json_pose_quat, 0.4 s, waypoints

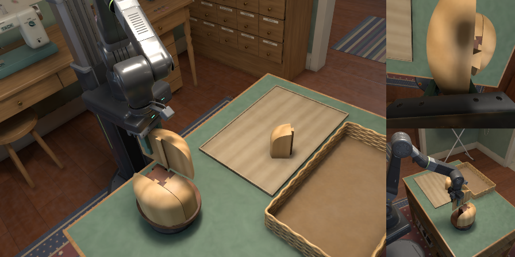R 476 -243 232, 1 0 -100, 12 -99 0, 43. Base. Camera 1012 -601 840, -53 51 -67, 77 62 -14
{"arm": {"position": [0.476, -0.243, 0.232], "rotation": [0.001, -0.998, -0.060, -0.005], "gripper": 0.043}, "base": [0.000, 0.000, 0.000]}

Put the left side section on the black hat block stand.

{"arm": {"position": [0.477, -0.244, 0.177], "rotation": [0.000, -0.998, -0.060, -0.008], "gripper": 0.033}}
